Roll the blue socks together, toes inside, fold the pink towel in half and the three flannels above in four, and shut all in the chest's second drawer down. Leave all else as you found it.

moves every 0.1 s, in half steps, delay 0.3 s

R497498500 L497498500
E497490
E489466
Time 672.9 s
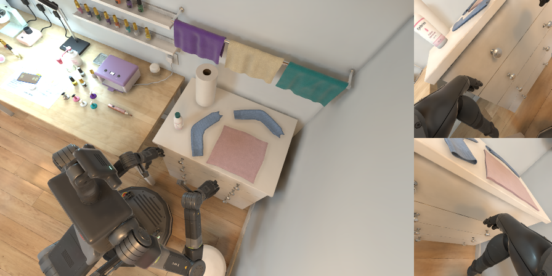C565 R511789308500600500572500570096t515488623i521606624m504606625r487607622l472604602e497777221 L440796348500600500428500430096t515512623i521394624m504394625r487393622l472396602e367800316

E477432
E466399
E460378
E458373
E463387
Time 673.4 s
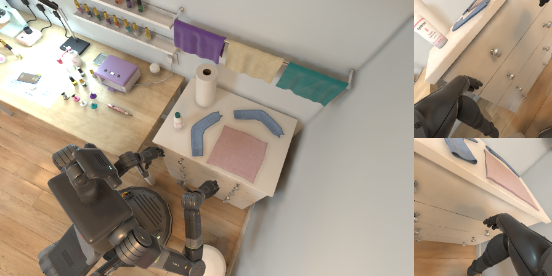C565 R511789308500600500572500570096t515488623i521606624m504606625r487607622l472604602e497777221 L440795348500600500428500430096t515512623i521394624m504394625r487393622l472396602e367800316

E473418
hold
hold
hold
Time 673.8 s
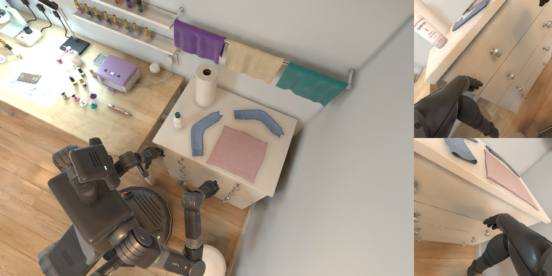C565 R511789308500600500572500570096t515488623i521606624m504606625r487607622l472604602e497777221 L440796348500600500428500430096t515512623i521394624m504394625r487393622l472396602e367800316

hold
hold
hold
hold
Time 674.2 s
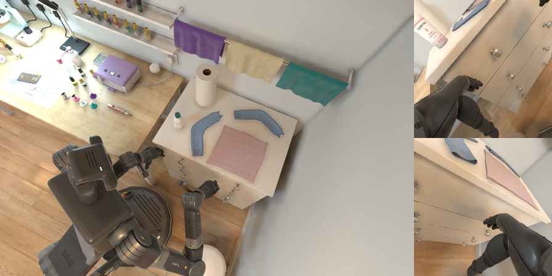C565 R511789308500600500572500570096t515488623i521606624m504606625r487607622l472604602e497777221 L440796348500600500428500430096t515512623i521394624m504394625r487393622l472396602e367800316

E494503
E475517
E445539
E410564
E380586
E357602
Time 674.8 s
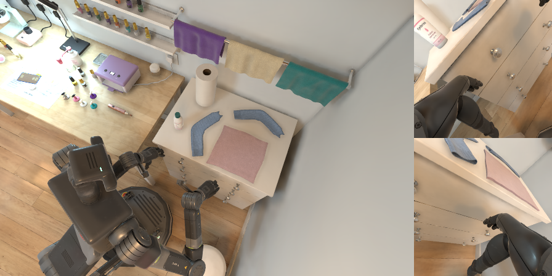C565 R511789308500600500572500570096t515488623i521606624m504606625r487607622l472604602e497777221 L440796348500600500428500430096t515512623i521394624m504394625r487393622l472396602e367800316

E346610
E347609
E360600
E385582
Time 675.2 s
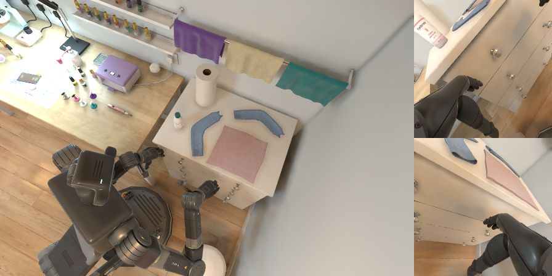C565 R511789308500600500572500570096t515488623i521606624m504606625r487607622l472604602e497777221 L440796348500600500428500430096t515512623i521394624m504394625r487393622l472396602e367800316

E418559
hold
hold
hold
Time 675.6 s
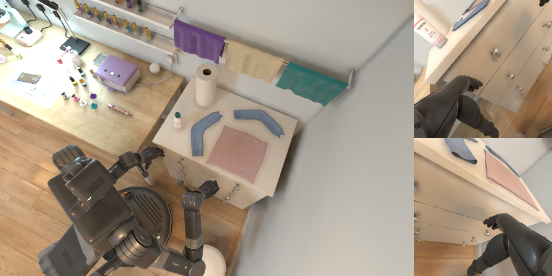C565 R511789308500600500572500570096t515488623i521606624m504606625r487607622l472604602e497777221 L440796348500600500428500430096t515512623i521394624m504394625r487393622l472396602e367800316

hold
hold
hold
hold
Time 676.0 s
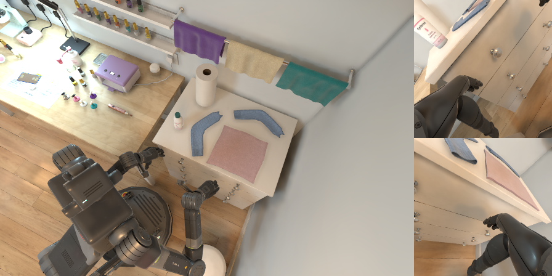C565 R511789308500600500572500570096t515488623i521606624m504606625r487607622l472604602e497777221 L440796348500600500428500430096t515512623i521394624m504394625r487393622l472396602e367800316

E504498
E521493
E550484
E584474
E616464
E640456
E655451
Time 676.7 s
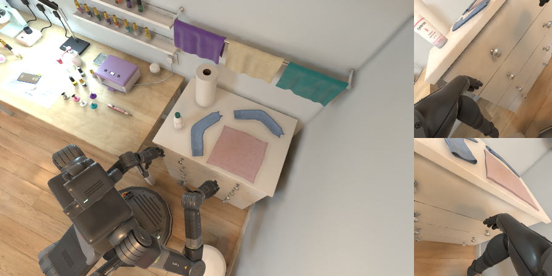C565 R511789308500600500572500570096t515488623i521606624m504606625r487607622l472604602e497777221 L440796348500600500428500430096t515512623i521394624m504394625r487393622l472396602e367800316

E656451
E646454
E627460
E598469
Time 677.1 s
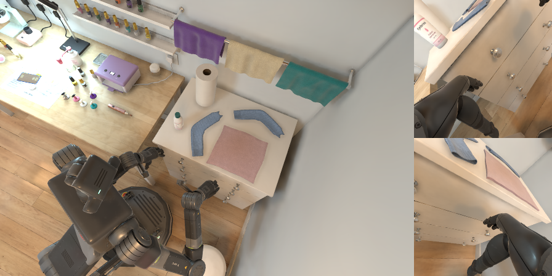C565 R511789308500600500572500570096t515488623i521606624m504606625r487607622l472604602e497777221 L440796348500600500428500430096t515512623i521394624m504394625r487393622l472396602e367800316

E563480
hold
hold
hold
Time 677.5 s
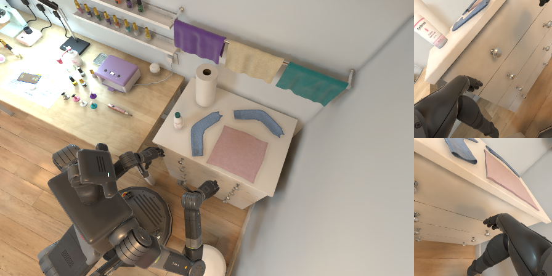C565 R511789308500600500572500570096t515488623i521606624m504606625r487607622l472604602e497777221 L440796348500600500428500430096t515512623i521394624m504394625r487393622l472396602e367800316

hold
hold
hold
L506494490500506500500e506502518
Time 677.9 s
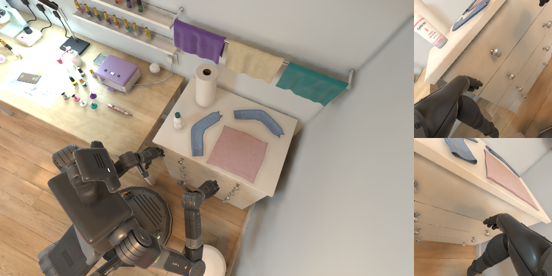C565 R511789308500600500572500570096t515488623i521606624m504606625r487607622l472604602e497777221 L440796348500600500428500430096t515512623i521394624m504394625r487393622l472396602e367800316

L517486477500512500500e514502535
L527478460500518500500e528502541
L532472452498522499500e539500543
L531474454498522499500e540500534
L523480467498516499500e533498530
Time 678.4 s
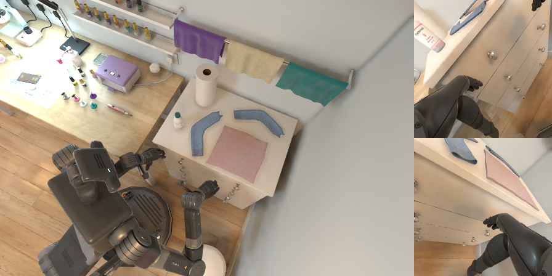C565 R511789308500600500572500570096t515488623i521606624m504606625r487607622l472604602e497777221 L442794345500600500425500434096t515512623i521394624m504394625r487393622l472396602e368800319

L512488481500510500500e519498519
Le508500510
hold
L497500501498500499500
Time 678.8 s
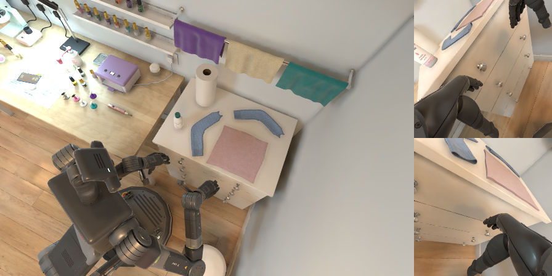C565 R511789308500600500572500570096t515488623i521606624m504606625r487607622l472604602e497777221 L448790337500600500417500444096t515512623i521394624m504394625r487393622l472396602e375800326

hold
L498498499
hold
R500496500
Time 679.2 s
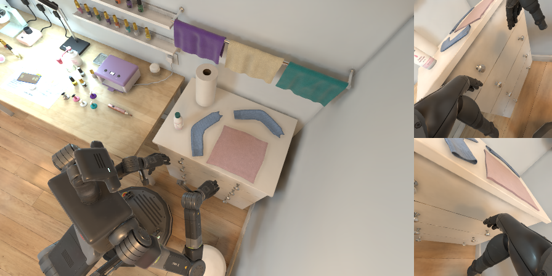C565 R511789308500600500572500570096t515488623i521606624m504606625r487607622l472604602e497777221 L448790337500600500416500445096t515512623i521394624m504394625r487393622l472396602e376800327

R500488500e497494501 L499490502e499492494
R499474502501500498500e493482500 L499476502501500498500e498478485
R497460501e487468499 L497462501e495462478
R496450500e487456499 L497452498e493450477
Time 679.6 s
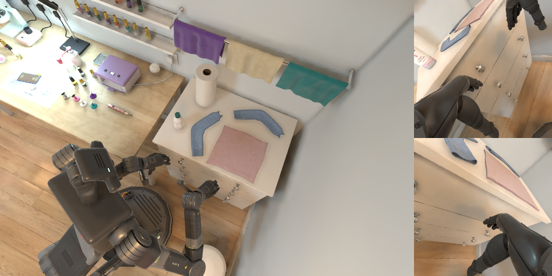C565 R511788308500600500572500570096t515488623i521606624m504606625r487607622l472604602e497777221 L448790337500600500416500445096t515512623i521394624m504394625r487393622l472396602e376800327

R498442499e487450501 L498444499e498444480
R497440501e489446503 L499440502501500498500e502442482
R497448501e488450500 L499448502e496446483
R497452501e488452497 L497454501e492448486
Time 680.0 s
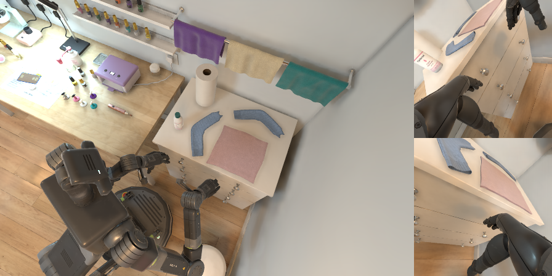C565 R511780308500600501572499570096t515488623i521606624m504606625r487607622l472604602e496772221 L448782337501600500416501445096t515512623i521394624m504394625r487393622l472396602e376794323

R500454500e486452496 L497454501e493448489
R499452502e488452497 L497452501e495448490
R499454502e488452497 L498454499e496448491
R497452501e489452498 L499454502e496448491
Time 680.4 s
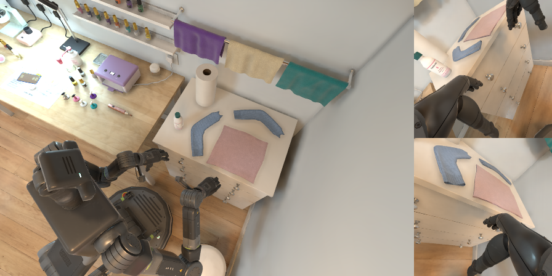C565 R511770308500600501572499570096t515488623i521606624m504606625r487607622l472604602e493761222 L448772337501600501416501445096t515512623i521394624m504394625r487393622l472396602e376783320

R498458499e487454494 L499458502e494450491
R499456502e488454497 L499456502e496450491
R499458502e489454498 L498456499499500502500e496450491
R499454502e489454498 L499454502e496450491
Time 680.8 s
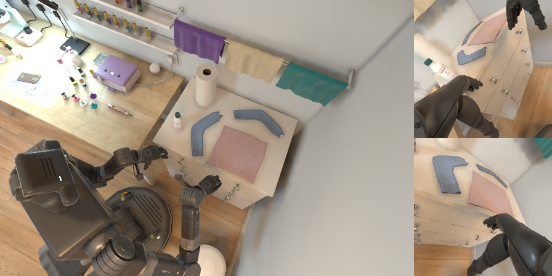C565 R511761308500600501572499570096t515488623i521606624m504606625r487607622l472604602e491752221 L448762337501600501416502445096t515512623i521394624m504394625r487393622l472396602e375773318

R499456502e489454498 L499458502e495450490
R499456502e490456501 L499456502e496452488
R497462501e488458500 L498460499e494454487
R497470501e486460496 L499470502e487454487
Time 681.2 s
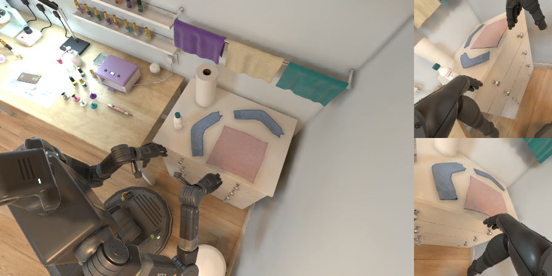C565 R511753308500600501572499570096t515488623i521606624m504606625r487607622l472604602e489743221 L448754337501600500416501445096t515512623i521394624m504394625r487393622l472396602e374763317

R499484502e488476497 L499484502e489470488
R499494502499500502500e493492500 Le494486491
hold
L499496502500500500500
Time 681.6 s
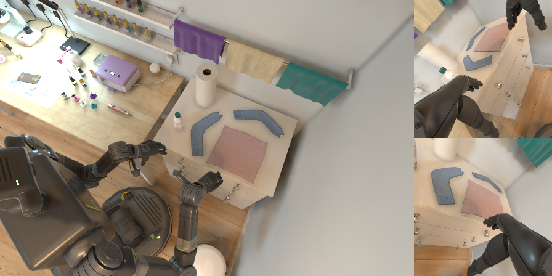C565 R511746308500600501572499570096t515488623i521606624m504606625r487607622l472604602e487735221 L448747337501600500416501445096t515512623i521394624m504394625r487393622l472396602e372754314

hold
L499498502
B501499500
R499498502 B508495502
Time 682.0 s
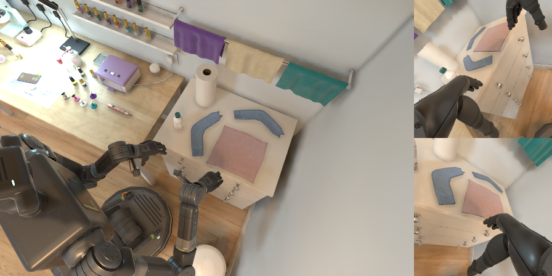C565 R511746308499600500572500570096t515488623i521606624m504606625r487607622l472604602e486734221 L448747337500600500416500445096t515512623i521394624m504394625r487393622l472396602e372752313

B520487506
B533479511
B543473514
B545471514
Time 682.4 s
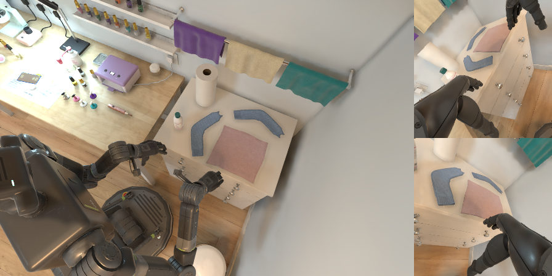C565 R512745308500600500571500570096t515488623i521606624m504606625r487607622l472604602e487734221 L449747337501600500417501445096t515512623i521394624m504394625r487393622l472396602e373752313

R502500501500500500500 B541474512
B530481509
B516490505
hold
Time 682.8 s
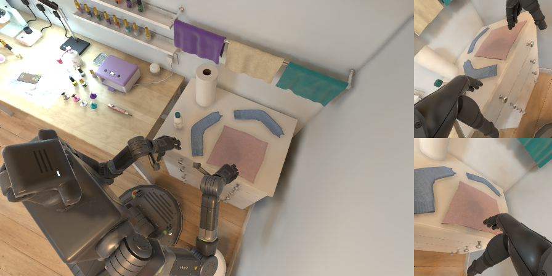C565 R532747318499600500569501573096t515488623i521606624m504606625r487607622l472604602e507733229 L468748344500600500419500442096t515512623i521394624m504394625r487393622l472396602e390752317

hold
hold
hold
hold
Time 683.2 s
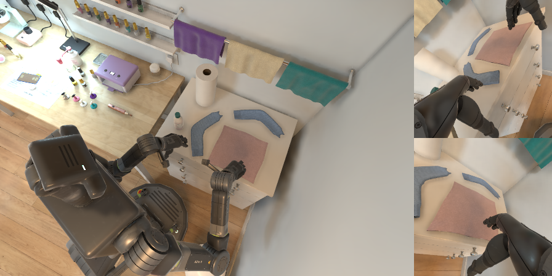C565 R538746321500600500568500573096t515488623i521606624m504606625r487607622l472604602e517734233 L473747346500600500419500441096t515512623i521394624m504394625r487393622l472396602e398752318

hold
hold
R497496500
hold
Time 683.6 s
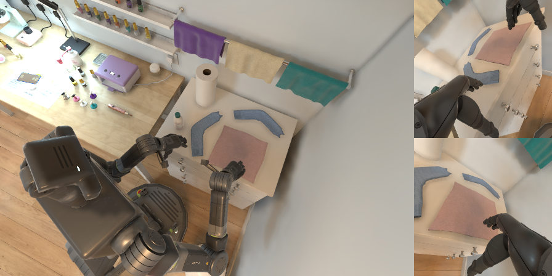C565 R538746320500600500568500573096t515488623i521606624m504606625r487607622l472604602e517734232 L473747346500600500419500441096t515512623i521394624m504394625r487393622l472396602e398752318

hold
R493498507500496500500t500501500i500499500m500499500r500499500l500499500 L491494506500502500500e494502513
R486500512500492500500t500506501i500494501m500493500r500493500l500495503 L480488511501506498500e483502527
R477500523500488500500t500511501i500489501m500488500r500488500l500492504 L466480517502510497500e471502548
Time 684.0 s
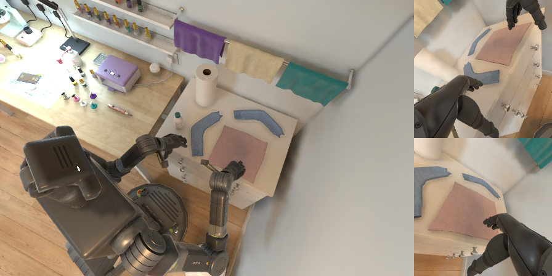C565 R538746320500600500568500573096t515488623i521606624m504606625r487607622l472604602e517734233 L473747346500600500419500441096t515512623i521394624m504394625r487393622l472396602e398752318

R472500529500484500500t500515501i500486501m500488500r500488500 L455476522501512496500e461500563
R465500536500480500500t500513500i500488500m500488500r500488500l501493503 L445472530501516496500e450496582
R460502540500476500500t500512500i500489500m500488500r500488500l501493503 L439468535501518496500e436488594
R456504542500474500500t500513500i500489500m500488500r500488500l500489502 L444472534502518497500e436484587
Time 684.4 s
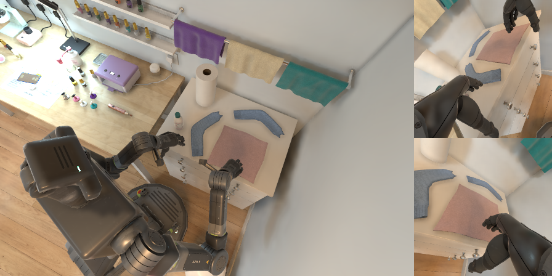C565 R535746323500600500564500577084t515497624i521596626m504597625r488597622l472598606e517734234 L469745348502600501417502445096t515512623i521394624m504394625r487393622l472396602e395752323

R458504539500474500500t500506500i500495500m500490500r500490500 L466482525501512498500e458488553
R472502526500482500500t500503500i500495500m500495500r500495500l500495500
R489500509t500503500i500496500m500497500r500497500l500495500 L499498502
Rt500504500r500499500 L500500500500500500500
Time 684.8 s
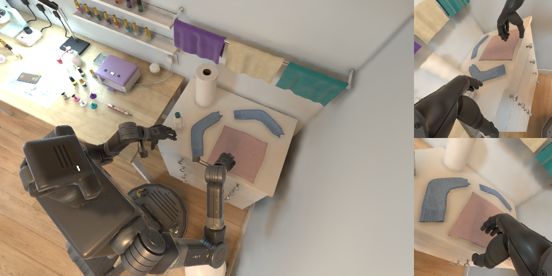C565 R527747331500600500550500586053t515513624i521581626m504582625r488581622l473586609e517734239 L458739354505600502411505455096t515512623i521394624m504394625r487393622l472396602e384751339

Rt500501500i500499500l500498500
Rt500503500i500498500m500498500l500499500
Rt499500500i500500499m500499500
Rt500499500
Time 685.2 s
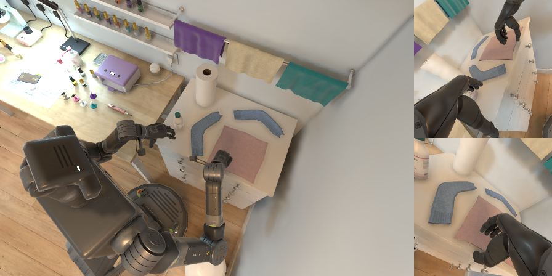C565 R525747333500600500545500589045t515517624i521577626m504577625r488578622l472580609e517735241 L457739355505600502411505456096t515512623i521394624m504394625r487393622l472396602e382750342

Rt500499500i500501500m500501500 E500502
E504517
L500498500 E510541
E515561
E516563
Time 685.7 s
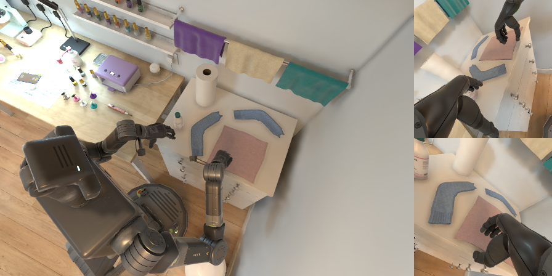C565 R525747333500600500545500589045t515517624i521577625m504577625r488578622l472580609e517735241 L457739355505600502411505456096t515512623i521394624m504394625r487393622l472396602e381750342

E511545
hold
hold
hold
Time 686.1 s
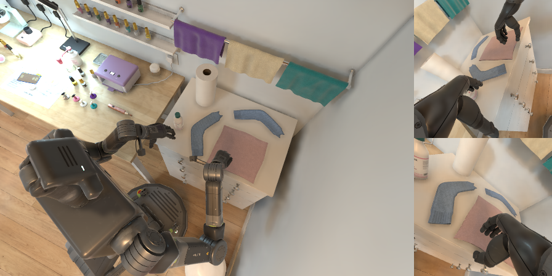C565 R525747333500600500545500589045t515517624i521577625m504577625r488578622l472580609e517735241 L457739355505600502411505456096t515512623i521394624m504394625r487393622l472396602e381750342

hold
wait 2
R496500505500498500500 L495502506500502500500
R490502510500494500500 L487504516501506498500
R483506515500490500500 L479506526501510498500
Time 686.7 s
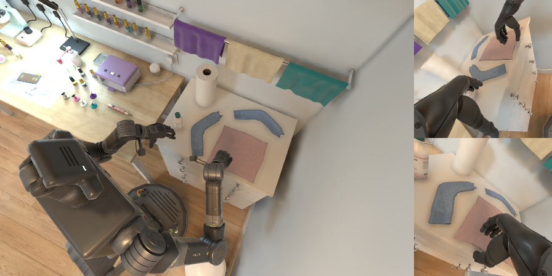C565 R525747333500600500545500589045t515517624i521577625m504577625r488578622l472580609e517735241 L457739355505600502411505456096t515512623i521394624m504394625r487393622l472396602e381750342

R478506518500486500500 L472504534501512496500
R471508523500482500500 L466504542502516494500
R466510526500478500500 L463504549502518494500
R463512529500478500500 L460504555502520494500
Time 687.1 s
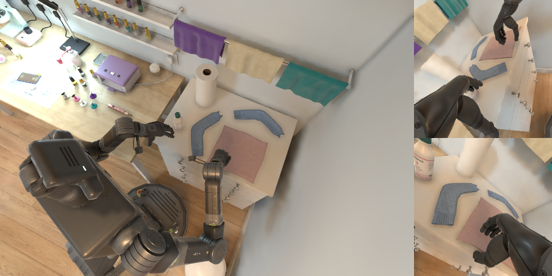C565 R522748334500600500541500591045t515517624i521577625m504577625r488578622l472580609e516735242 L455740358506600502409506460096t515512623i521394624m504394625r487393622l472396602e377749343

R463514529500476500500 L462500559502520494500
R463512529501476498500 L465498559502522494500
R465514528500476500500 L468496559501522496500e458476523
R465512528500478500500 L469494560501522496500e467478525
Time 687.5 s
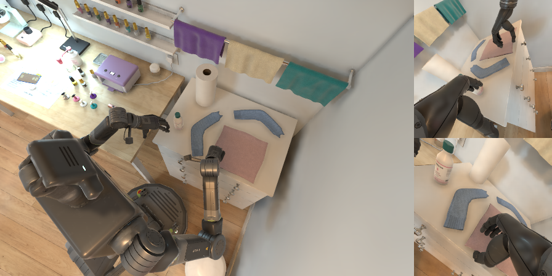C565 R516751340500600500528500596045t515517624i521577625m504577625r488578622l472580609e516735245 L448741368510599503405510471096t515512623i521394624m504394625r487393622l472396602e365746346

R466512529500478500500 L469492560501520496500e473478527
R465512528502478501500 L471490561501522496500e476476532
R465512528502478501500 L472486563501522496500e484474533
R470510525500480500500 L479486555500518497500
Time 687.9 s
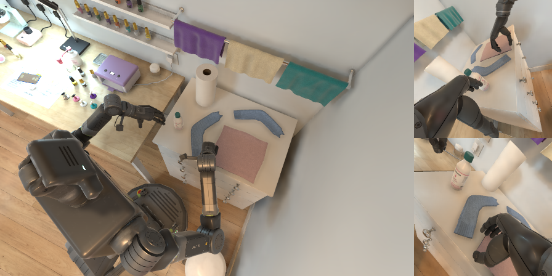C565 R509753345500600499513501599045t515517624i521577625m504577625r488578622l472580609e515736250 L441740380514599502402514486096t515512623i521394624m504394625r487393622l472396602e355742351

R474508520500482500500 L482486547500514497500
R483506515500488500500 L488490534500512497500
R487506510502492501500 L491490524501508498500
L497494510500504500500
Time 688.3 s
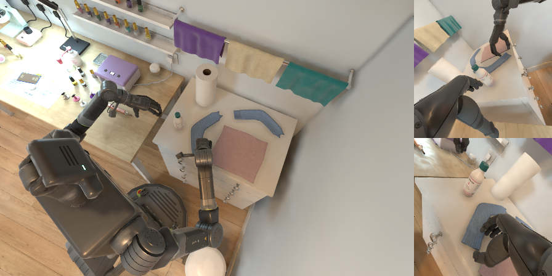C565 R502756351500600500498500600045t515517624i521577625m504577625r488578622l472580609e514736254 L436738391516599500401516500096t515512623i521394624m504394625r487393622l472396602e352737357

R497500500500498500500 L499496504500502500500
hold
hold
hold
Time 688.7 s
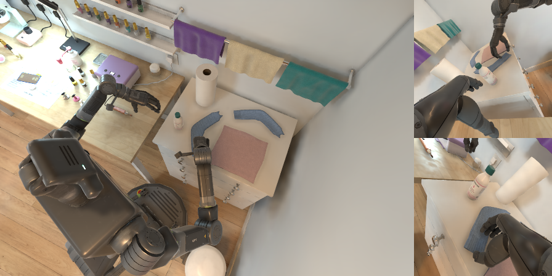C565 R500757353500600500493500600045t515517624i521577625m504577625r488578622l472580609e513736257 L435737396518598499402518504096t515512623i521394624m504394625r487393622l472396602e351734361

hold
R503498497
L504498495
R503496497
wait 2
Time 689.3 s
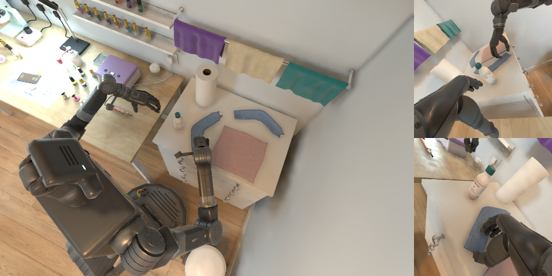C565 R500757353500600500493501600045t515517624i521577625m504577625r488578622l472580609e513736257 L435737396518598499402518505096t515512623i521394624m504394625r487393622l472396602e351734361

hold
R501500498
R501504498
R501510498
R501512498
R501512498
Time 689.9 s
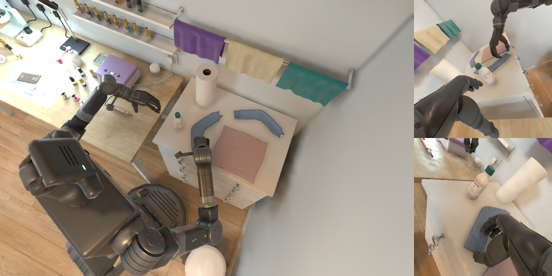C565 R500757353500600500493500600045t515517624i521577625m504577625r488578622l472580609e513736257 L435737396518598499402518505096t515512623i521394624m504394625r487393622l472396602e352734361

R501512498
R501512498
R500510497
R500510497
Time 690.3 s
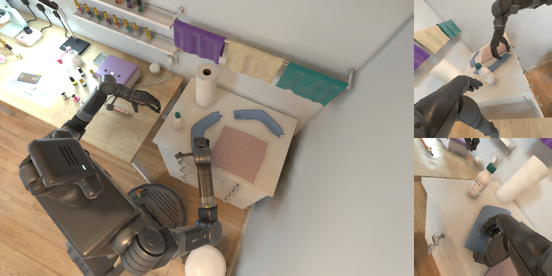C565 R500759353500600500493500600045t515517624i521577625m504577625r488578622l472580609e513736256 L435737396518598499402518505096t515512623i521394624m504394625r487393622l472396602e352734361

R500512497
R501512498
R501514498
R501498498
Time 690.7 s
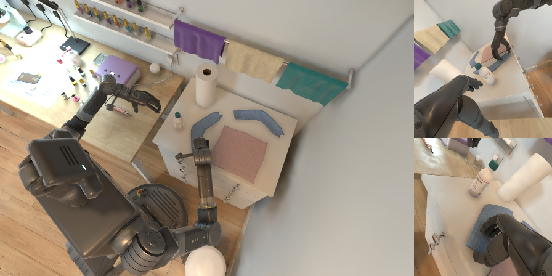C565 R500761352500600500493500600045t515517624i521577625m504577625r488578622l472580609e512737255 L435737396518598499402518505096t515512623i521394624m504394625r487393622l472396602e352734361

hold
hold
R501500498500500500500
hold
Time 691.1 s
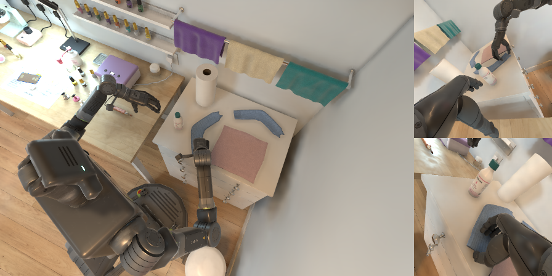C565 R500761353500600501493500600045t515517624i521576625m504576625r488578622l472580609e512737255 L435737395518598499402518505096t515512623i521394624m504394625r487393622l472396602e352734361

Ri500501500
R501500498
R501502498
hold
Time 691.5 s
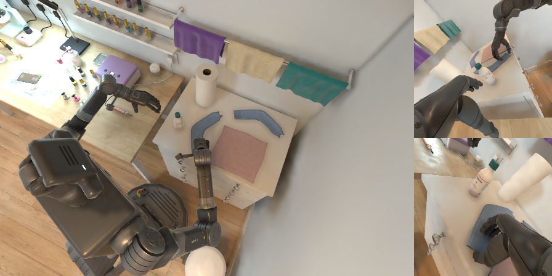C565 R500761353500600500493500600045t515517624i521577625m504577625r488578622l472580609e512737255 L435737395518598499402518505096t515512623i521394624m504394625r487393622l472396602e352734361

R501504498
Rt500502500r500495500l500495500
Rt501509499i500496500m500498500r500494500l500494500
R501504498t501516497i500492499m500496499
Rt501518496i500490499m500494499r500497500l500497500
Rt501519495i500488498m500493499r500497500l500497500
R500504497t501512497m500494499r500496500l500496500
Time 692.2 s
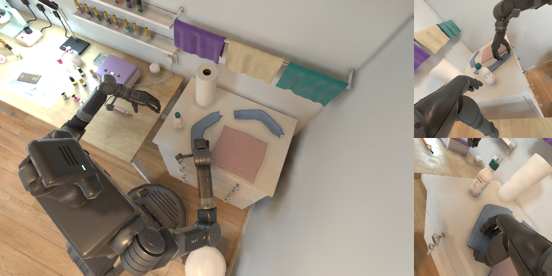C565 R500761353500600501493499600038t515522624i521575625m504576625r488573622l472575609e512737255 L435737395518598499402518505096t515512623i521394624m504394625r487393622l472396602e352734361

Rt500503500m500496500r500495500l500495500
R501504498t499495503i500500501m500498501r500495500l500495500
R501504498t499493503m500499501r500495500l500495500
Rt499493502i500502501r500496500
